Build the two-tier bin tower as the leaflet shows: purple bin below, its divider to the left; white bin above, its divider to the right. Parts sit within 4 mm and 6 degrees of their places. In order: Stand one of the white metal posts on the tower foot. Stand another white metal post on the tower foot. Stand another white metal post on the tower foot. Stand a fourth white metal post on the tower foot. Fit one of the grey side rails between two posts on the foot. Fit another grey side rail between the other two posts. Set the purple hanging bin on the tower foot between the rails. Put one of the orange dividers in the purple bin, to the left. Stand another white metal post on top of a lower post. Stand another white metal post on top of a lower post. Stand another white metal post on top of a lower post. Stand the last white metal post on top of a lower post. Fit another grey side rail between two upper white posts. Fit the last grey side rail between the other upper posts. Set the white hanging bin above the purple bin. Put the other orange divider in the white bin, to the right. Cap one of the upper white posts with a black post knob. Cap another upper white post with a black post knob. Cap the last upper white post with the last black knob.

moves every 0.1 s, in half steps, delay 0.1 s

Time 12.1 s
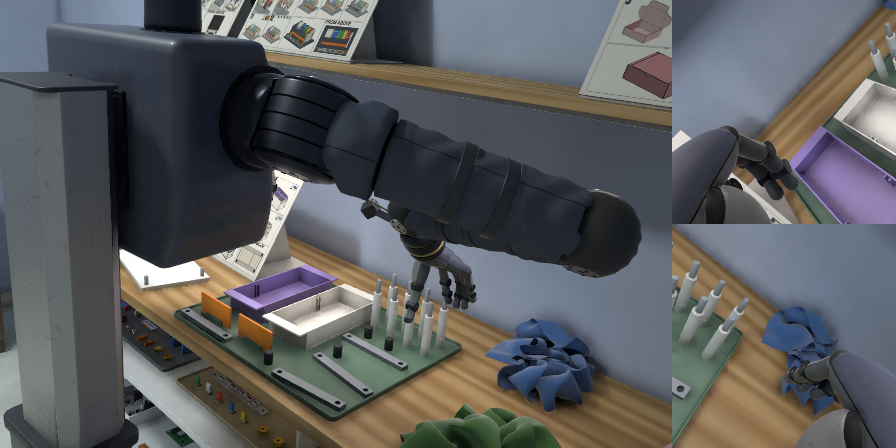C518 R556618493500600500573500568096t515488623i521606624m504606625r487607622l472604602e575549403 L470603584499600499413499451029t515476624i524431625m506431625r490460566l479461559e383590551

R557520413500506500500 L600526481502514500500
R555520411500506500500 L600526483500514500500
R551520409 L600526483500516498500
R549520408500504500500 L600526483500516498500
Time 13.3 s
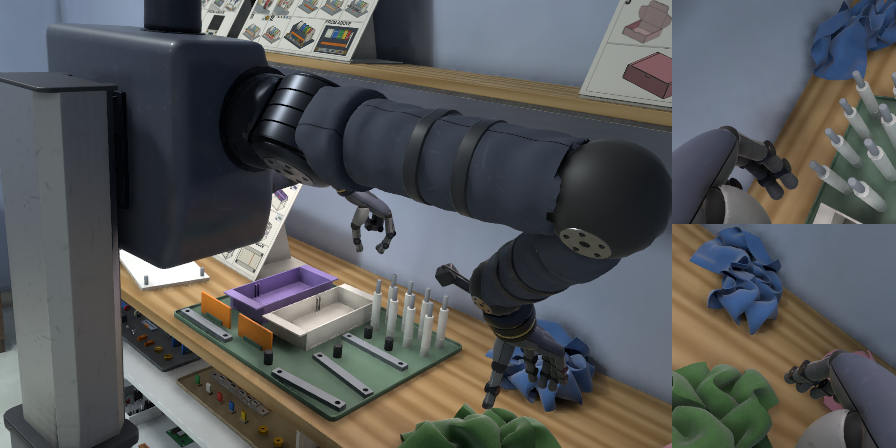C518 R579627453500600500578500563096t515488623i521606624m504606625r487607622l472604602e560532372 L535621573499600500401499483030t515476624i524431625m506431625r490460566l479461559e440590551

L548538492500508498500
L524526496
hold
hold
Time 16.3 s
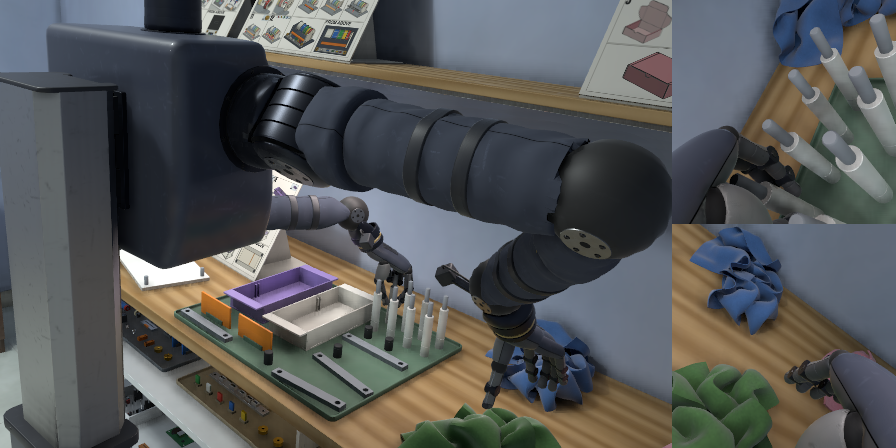C518 R579627453500600500578500563096t515488623i521606624m504606625r487607622l472604602e560532372 L545648571500600500401500488010t515464624i524440625m507440625r490460560l479460554e446593544

L492430504502496498500r500499497l500499498
L478414508502486498500m500508496l500499498
L452426518500476500500t501483494i498509497
L426456531498474500500t502481493i498510497m500509496r499499499l500499499
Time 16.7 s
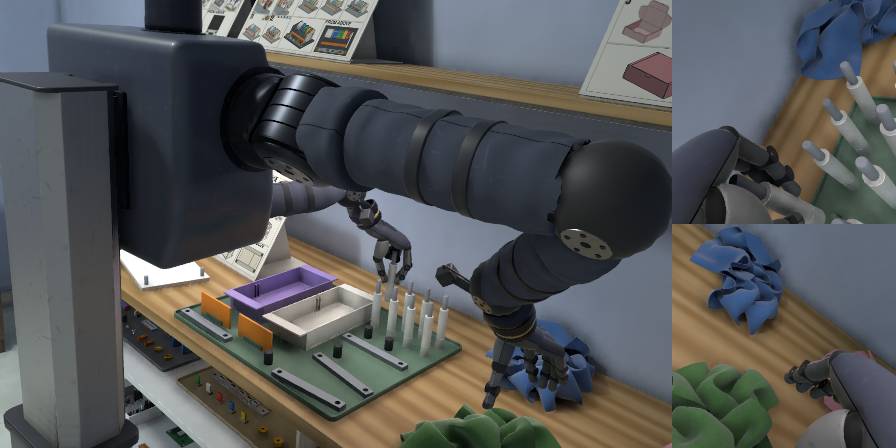C518 R579627453500600500578500563096t515488623i521606624m504606625r487607622l472604602e560532372 L540632573501600501402501478010t515464623i524439625m506441625r490459557l478459552e439594547

L408484541498474500500
L400500543500474500500r499499499
L400504543500474500500t501482493r500498499
L402504541500474500500
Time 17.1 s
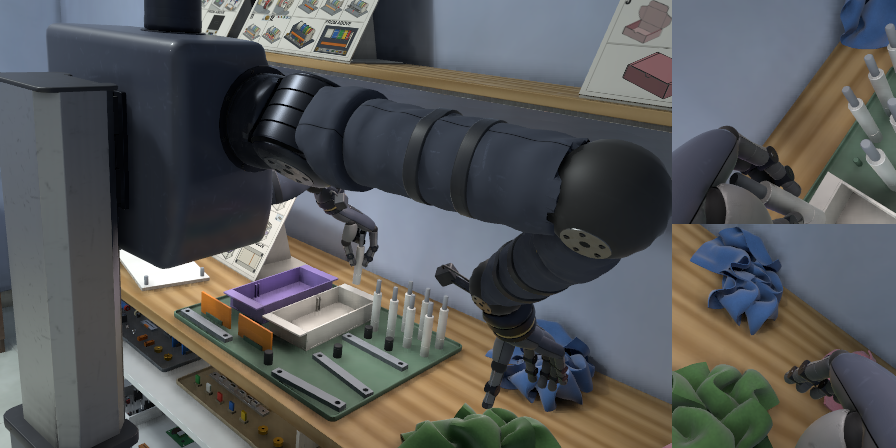C518 R578627453500600500578500563096t515488623i521606624m504606625r487607622l472604602e560532372 L519631582502600501409502459009t515464623i524439625m506440625r490458556l478458551e422598548

L402504541500472500500
L402504543500472500500
L402504543500474500500t501483494
L402504543500474500500
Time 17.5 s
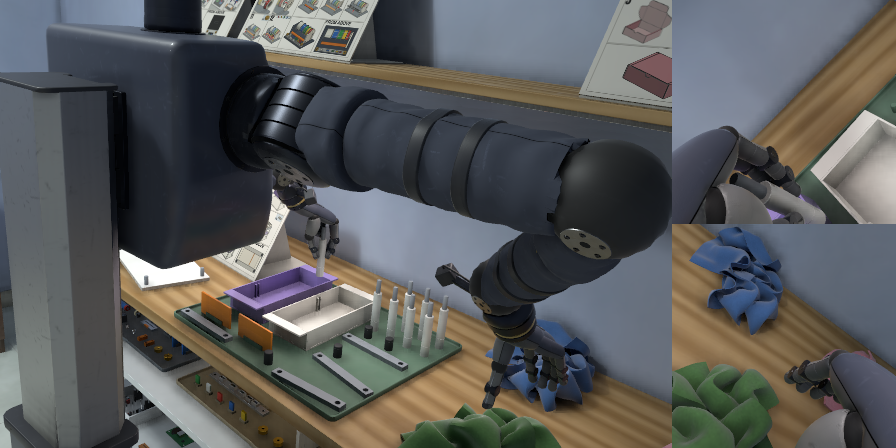C518 R579627453500600500578500563096t515488623i521606624m504606625r487607622l472604602e560532372 L498631592502600501419503442009t515464623i524439625m506440625r490457556l478458551e404600547

L402504543500474500500
L402504541500474500500
L402504541500474502500
L402504543502474502500
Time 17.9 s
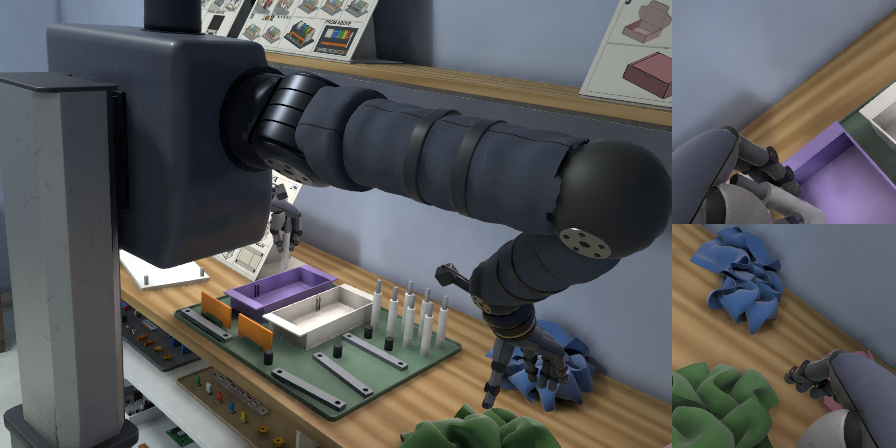C518 R578627453500600500578500563096t515488623i521606624m504606625r487607622l472604602e560532372 L476632601502600502432503427010t515464624i523440625m506441625r490457556l478458551e389598544

L402504543502474500500
L402504541500474500500t501484494i499509497
L402504541500474500500
L402504543502472500500m499508496
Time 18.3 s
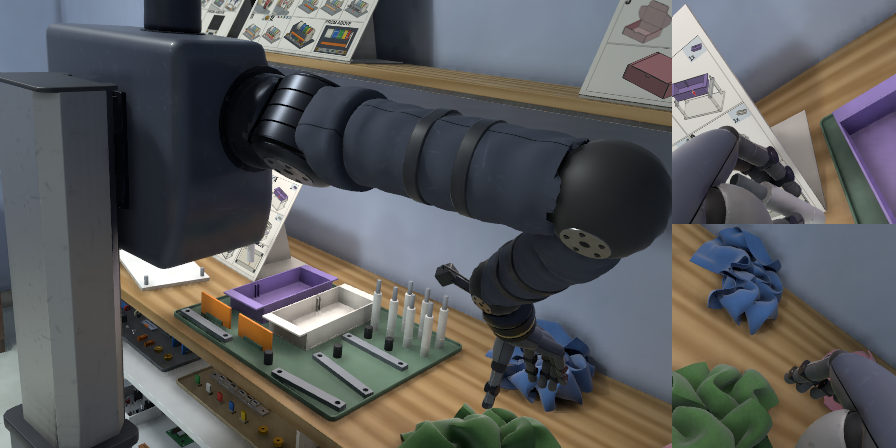C518 R578627453500600500578500563096t515488623i521606624m504606625r487607622l472604602e560532372 L455633610502600503448503415009t515464624i524440625m506441625r490457556l478458551e377595541

L402504543502472500500t501487496i498507498m499507497
L402504541500474500500t501490497i498505498m500506497
L402504541500474500500
L402504541500474500500i499506498m500505498
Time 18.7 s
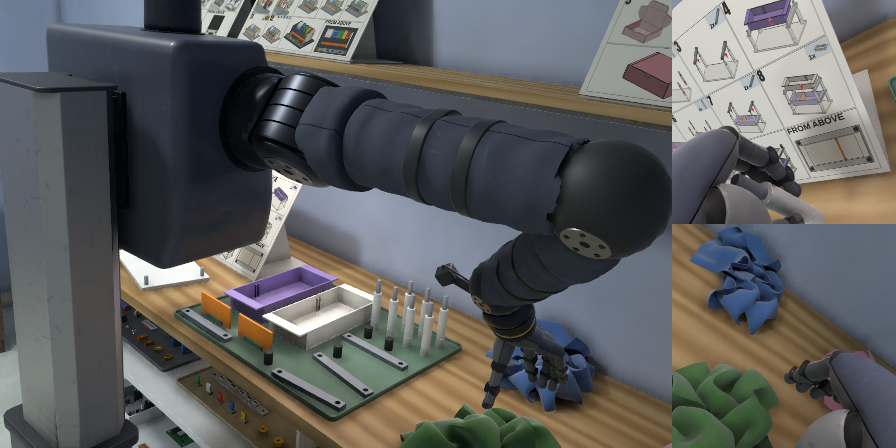C518 R578627453500600500578500563096t515488623i521606624m504606625r487607622l472604602e560532372 L433634619502600504466504406010t515465624i524439625m506441625r490457556l478458551e368591537

L402504543502474502500
L402504543502472502500
L402504541502472500500t501488496i499507498m500506498
L402504541502474500500t501487495m500507497
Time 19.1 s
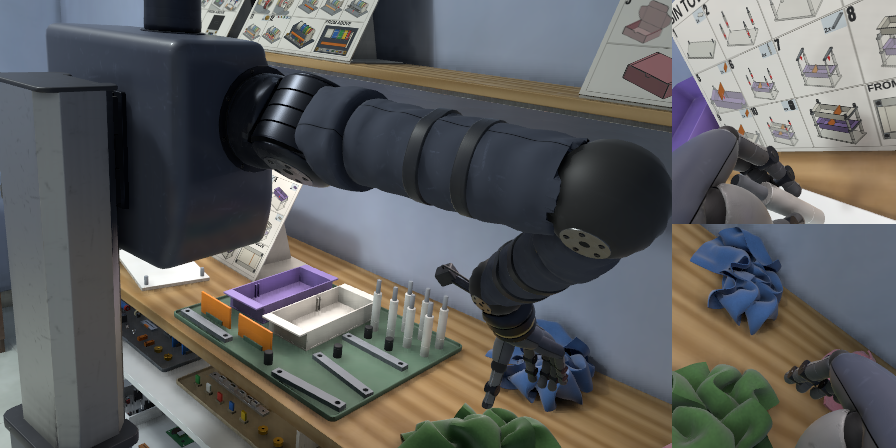C518 R578627453500600500578500563096t515488623i521606624m504606625r487607622l472604602e560532372 L412635629501600505486505401010t515465624i524440625m506441625r490457556l478458551e363589535

L402504541500474502500
L402502543500474502500t501485494i498508497
L404502543502474500500t501484494m500508496
L404504543502472500500t501483494i498510497m500509496
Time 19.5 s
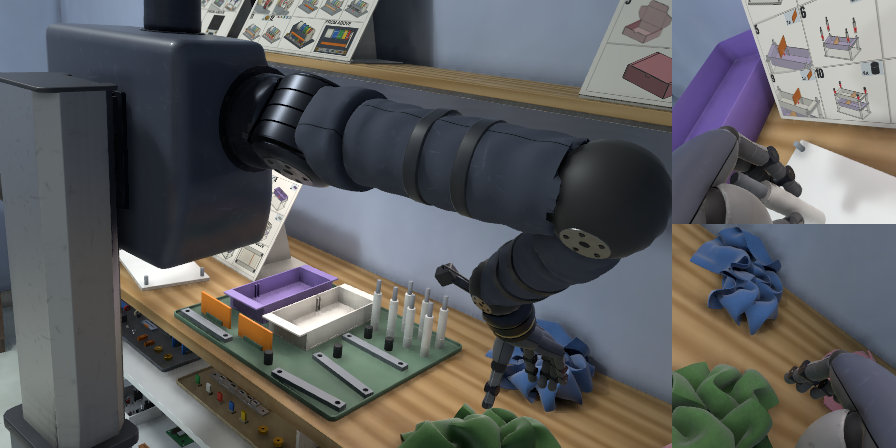C518 R578627453500600500578500563096t515488623i521606624m504606625r487607622l472604602e560532372 L391636638500600505505505400009t515464623i524440625m506441625r490457556l478458551e361587536

L404504541502472502500t501482493i498510496
L404502541502474502500
L418508535502478502500
L442520525500484502500
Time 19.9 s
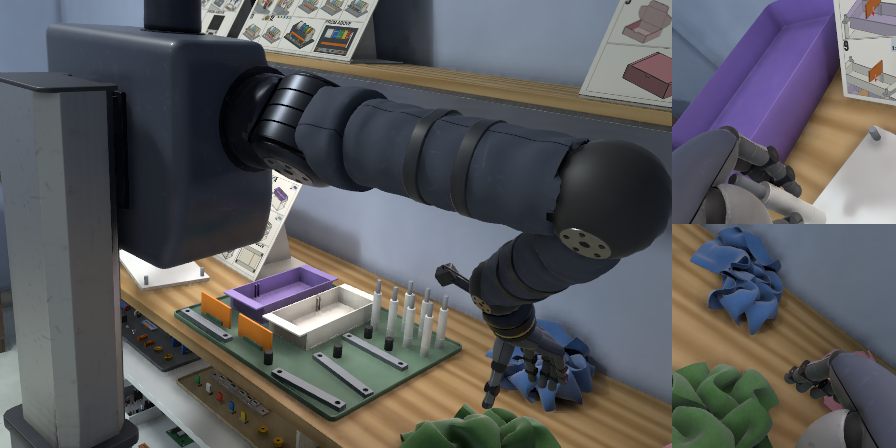C518 R578627453500600500578500563096t515488623i521606624m504606625r487607622l472604602e560532372 L371637646499600506524506403009t515464623i524440625m506441625r490457556l478458551e363584541

L468520512500490502500
hold
L500502500t501485495i498508497m500508496
Lt501489497i498506498m500506497
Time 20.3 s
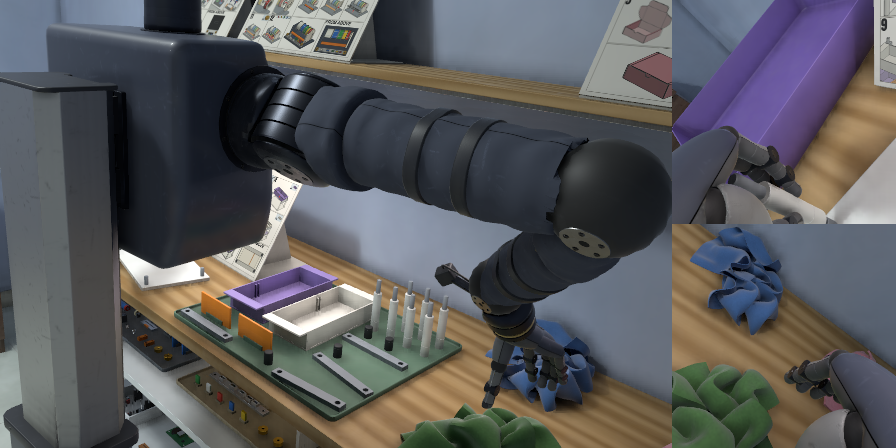C518 R578627453500600500578500563096t515488623i521606624m504606625r487607622l472604602e560532372 L367640648498600506529506404009t515464623i524440625m506441625r490457556l478458551e364585542

hold
hold
L502504500t501488496
L502508500500500502500
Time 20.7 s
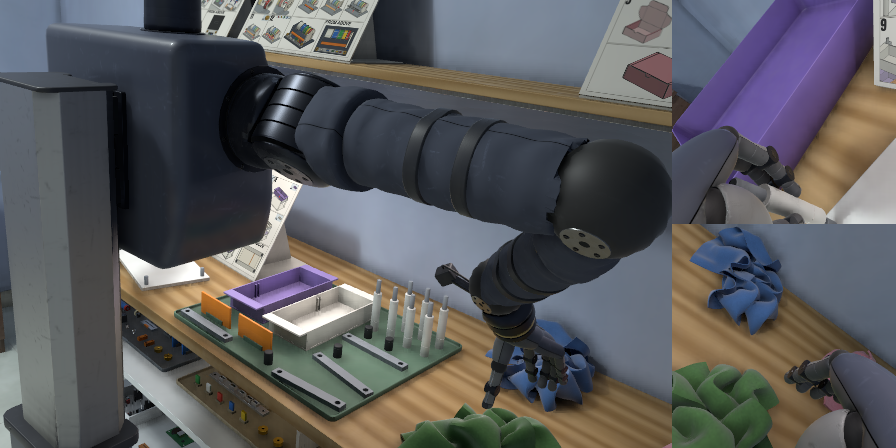C518 R578627453500600500578500563096t515488623i521606624m504606625r487607622l472604602e560532372 L367640648498600506529506404010t515465624i524440625m506441625r490457556l478458551e364585542

L504508500
L502508500
L500510498
L500512498
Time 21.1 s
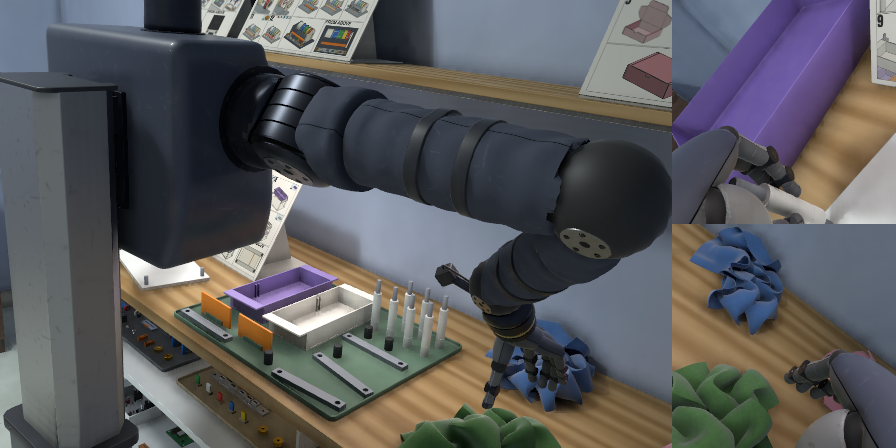C518 R578627453500600500578500563096t515488623i521606624m504606625r487607622l472604602e560532372 L367642648497600506529507404010t515465624i524440625m506441625r490457556l478458551e365585542

L500512498
L500512500
L500510500
L500510500
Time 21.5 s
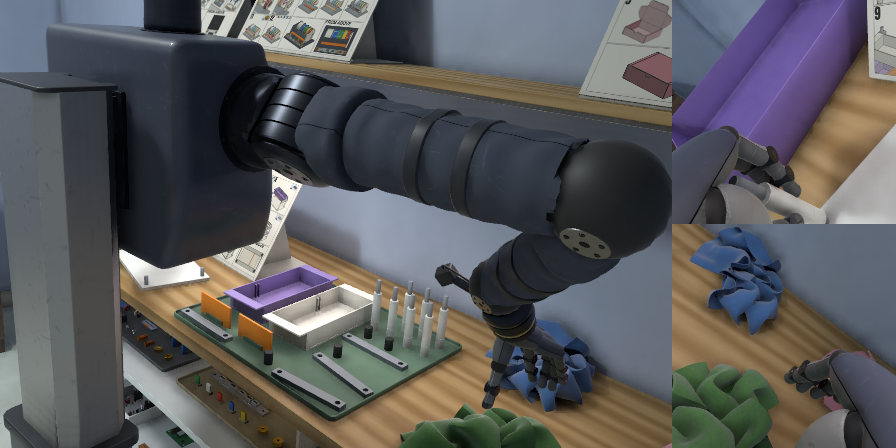C518 R578627453500600500578500563096t515488623i521606624m504606625r487607622l472604602e560532372 L367644648497600506529506404010t515465624i524440625m506441625r490457556l478458551e366586543

L500510500
L500510500
L500510500
L500512500
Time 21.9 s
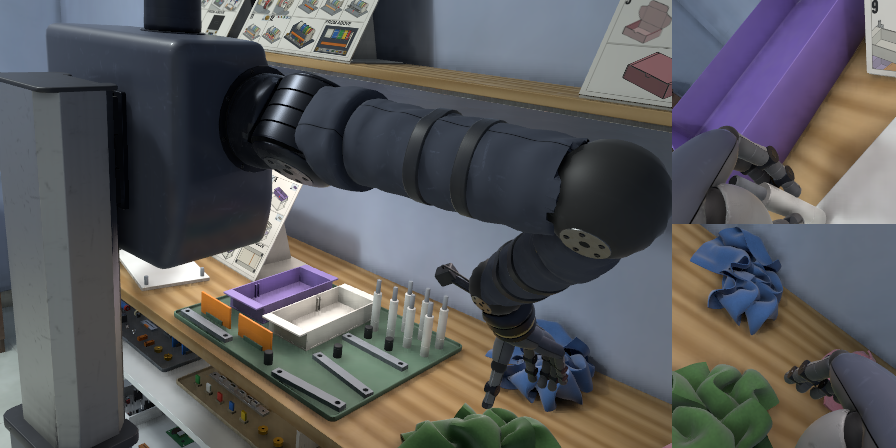C518 R578627453500600500578500563096t515488623i521606624m504606625r487607622l472604602e560532372 L367647648497600506529506404010t515465624i524440625m506441625r490457556l478458551e367587543

L500510500
L500506500
hold
Lt502486495i499508498m500507497
Lt502484494i499509497m499508496
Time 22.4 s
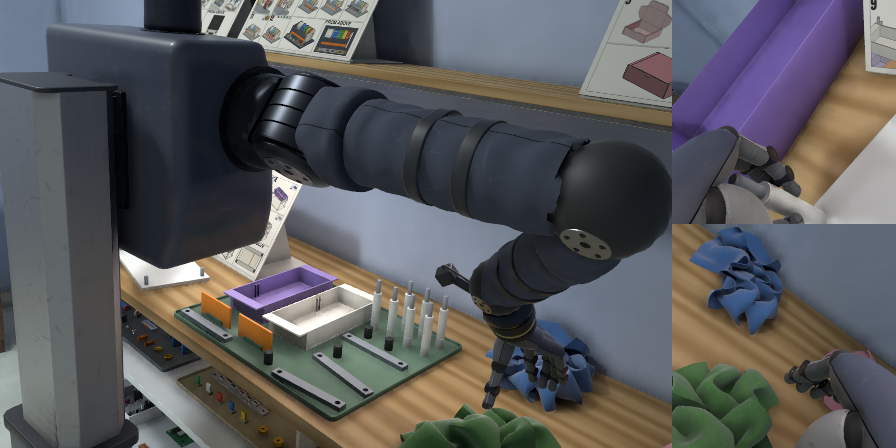C518 R579627453500600500578500563096t515488623i521606624m504606625r487607622l472604602e560532372 L367648648497600506529507404010t515465624i524440625m506441625r490457556l478458551e368587543

Lt501488496i499507498m500506497
Lt500497499i499502499m500502499
L500504500t500502500i499499500m501499500
Lt500503500i499497500m500498500
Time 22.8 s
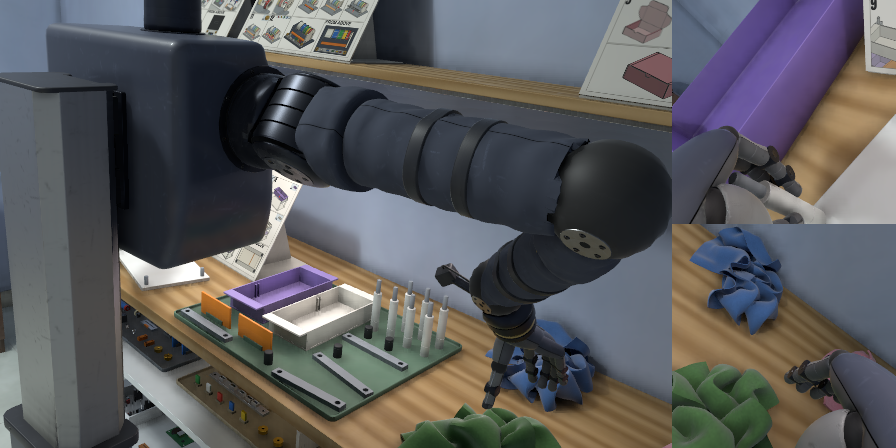C518 R578627453500600500578500563096t515488623i521606624m504606625r487607622l472604602e560532372 L367648648497600506529507404011t515465624i524439625m506440625r490457556l478458551e368587543

Lt500504500i500496500m500496500
Lt500505500i500496500m500495500
Lt500507500i500494500m500493500r500500503l500500503
Lt500506501m500494501r500501504l501502505
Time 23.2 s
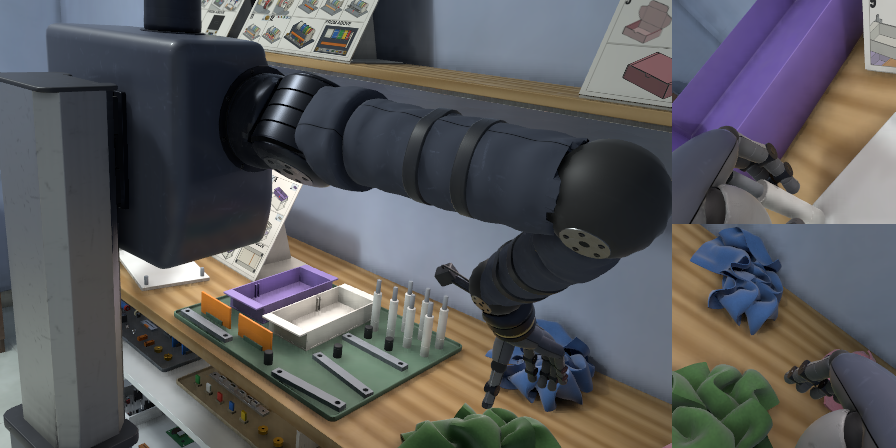C518 R578627453500600500578500563096t515488623i521606624m504606625r487607622l472604602e560532372 L367648648497600506529506404022t515471624i524434625m506434625r490457557l478458552e368587543

Lr500502507l500501503
Lr500501504l501502505
Lr500500503
L500498500r500500502
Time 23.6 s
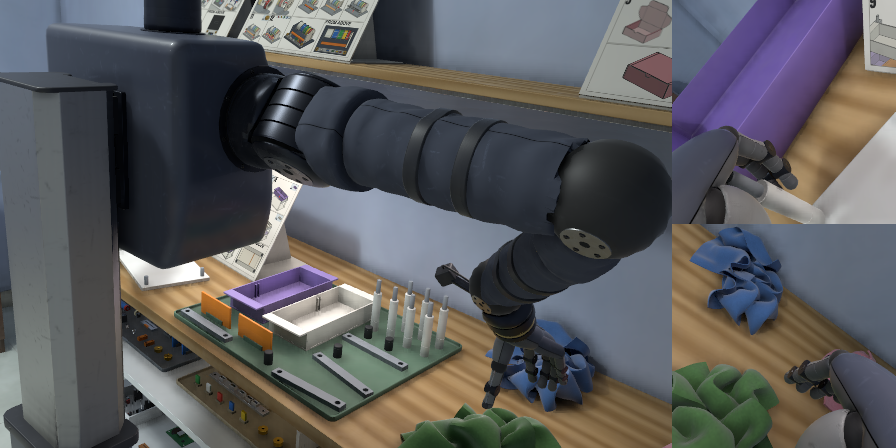C518 R578627453500600500578500563096t515488623i521606624m504606625r487607622l472604602e560532372 L367648648497600506529506404030t515475625i524431625m506431625r490458563l479461558e368587543

L500492500r500500502l500500502e492492502
L500466500
L500438500r500501501l500500501
L500414500r500501501
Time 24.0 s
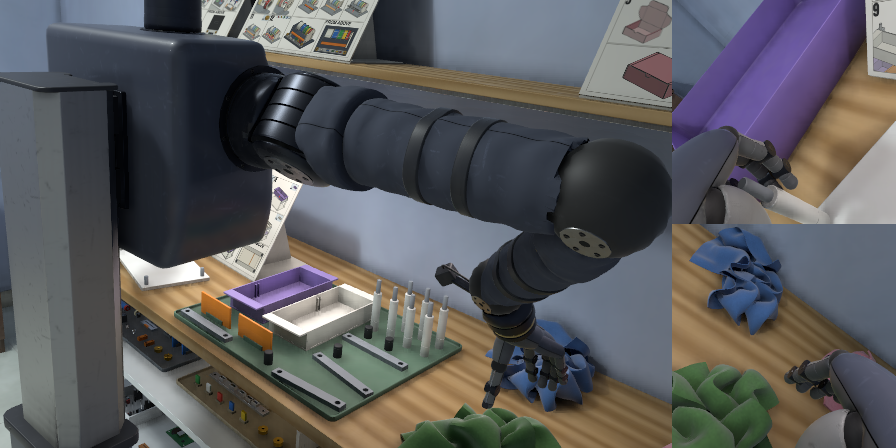C518 R578627453500600500578500563096t515488623i521606624m504606625r487607622l472604602e560532372 L367641648497600506529507404030t515475625i524431625m506431625r490459565l478461559e365585543

L508406494498504500500
L536424482498512500500
L564452467498518500500
L584478457498520500500
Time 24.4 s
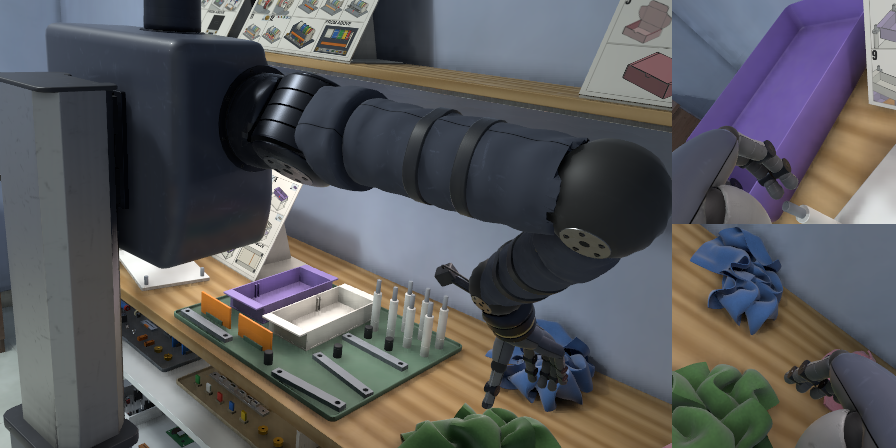C518 R578627453500600500578500563096t515488623i521606624m504606625r487607622l472604602e560532372 L374625644497600506521506402030t515475625i524431625m506431625r490459565l479461560e359581540

L594492453498520498500
L596500451498520498500
L594500451498520500500e502512486
L596500451498520500500e504510490
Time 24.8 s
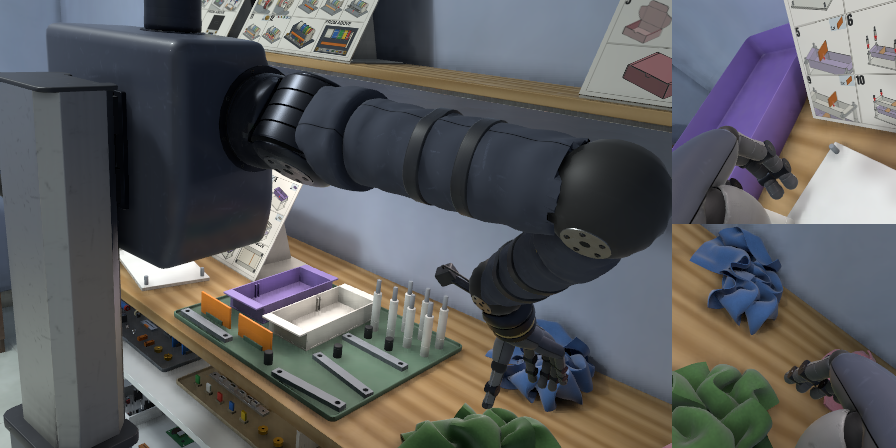C518 R578627453500600500578500563096t515488623i521606624m504606625r487607622l472604602e560532372 L395624634498600505507505400030t515475625i524431625m506431625r490459565l479461560e359584536

L596500453500520498500e508512494
L596500453498520498500
L596500451498522498500
L596498451498522500500
